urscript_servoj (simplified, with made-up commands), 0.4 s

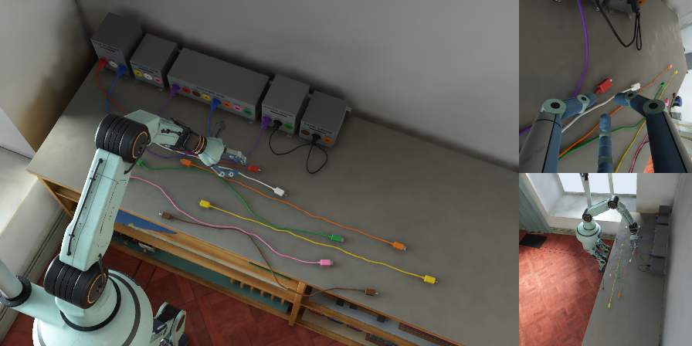R joints 2 46 99 100 -46 23, 542 -200 870, 19 -72 -67, -76 -54 36, 32, tips 0 -24 147, 20 12 146, -21 12 147. Torso joints 286. Base. Camera -202 -557 2512, 41 15 -90, 36 -93 0
servoj([0.0373, 0.8023, 1.7277, 1.7411, -0.8008, 0.3952])
rq_move(197)
set_thumb([0.000, -0.024, 0.147])
set_index([0.020, 0.012, 0.146])
set_middle([-0.021, 0.012, 0.147])
set_torso([0.286])
set_base([0.000, 0.000, 0.0000])

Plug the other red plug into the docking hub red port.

servoj([0.0821, 0.8612, 1.6310, 1.7786, -0.8188, 0.3562])
rq_move(196)
set_middle([-0.022, 0.012, 0.147])
